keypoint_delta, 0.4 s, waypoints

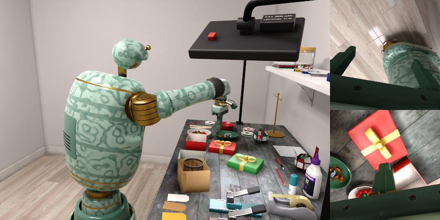R 302 414 1309, -2 100 0, -60 -1 -80, 0. L -206 660 1422, -1 100 0, 56 0 -83, 110. Camera 1307, 0 24 97, 100 -1 0

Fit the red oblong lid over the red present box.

R503501499517499528481499473 L500500500
